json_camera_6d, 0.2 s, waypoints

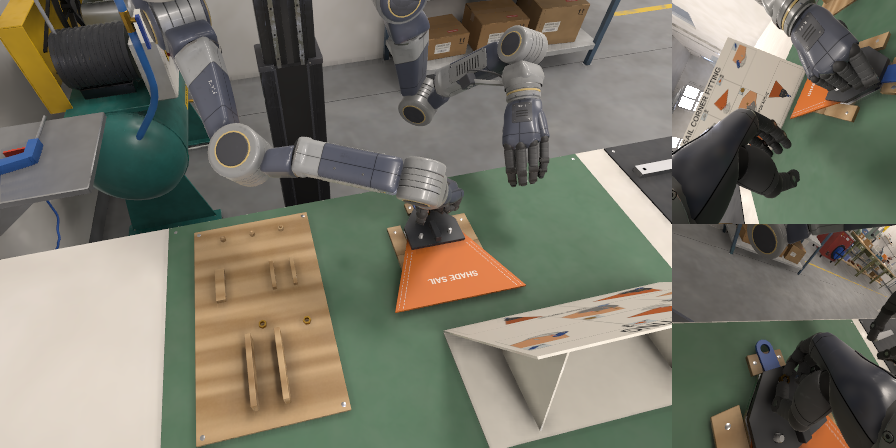R 190 -18 882, 3 62 78, 56 -66 50, 1, tips 18 36 106, 18 60 107, 6 43 72, -10 40 65, -21 39 59. L 356 -99 833, 28 80 54, 34 -61 72, 30, tips 15 -24 125, 21 -69 126, 4 -69 125, -12 -70 122, -27 -72 109. Base. Camera 699, -3 -62 -78
{"right": {"position": [0.190, -0.018, 0.882], "rotation": [-0.826, -0.425, 0.369, 0.562, -0.660, 0.498], "gripper": 0.001, "thumb": [0.018, 0.036, 0.106], "index": [0.018, 0.060, 0.107], "middle": [0.006, 0.043, 0.072], "ring": [-0.010, 0.040, 0.065], "little": [-0.021, 0.039, 0.059]}, "left": {"position": [0.356, -0.099, 0.833], "rotation": [-0.901, 0.018, 0.434, 0.336, -0.605, 0.722], "gripper": 0.030, "thumb": [0.015, -0.024, 0.125], "index": [0.021, -0.069, 0.126], "middle": [0.004, -0.069, 0.125], "ring": [-0.012, -0.070, 0.122], "little": [-0.027, -0.072, 0.109]}, "base": [0.000, 0.000, 0.000]}

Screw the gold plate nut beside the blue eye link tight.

{"right": {"position": [0.188, -0.017, 0.882], "rotation": [-0.605, -0.611, 0.511, 0.795, -0.487, 0.361], "gripper": 0.000, "thumb": [0.020, 0.052, 0.097], "index": [0.021, 0.047, 0.099], "middle": [0.007, 0.043, 0.070], "ring": [-0.010, 0.040, 0.062], "little": [-0.020, 0.039, 0.056]}, "left": {"position": [0.355, -0.099, 0.833], "rotation": [-0.900, 0.019, 0.436, 0.336, -0.606, 0.721], "gripper": 0.030, "thumb": [0.015, -0.024, 0.125], "index": [0.021, -0.069, 0.126], "middle": [0.004, -0.069, 0.126], "ring": [-0.012, -0.070, 0.122], "little": [-0.027, -0.072, 0.109]}, "base": [0.000, 0.000, 0.000]}
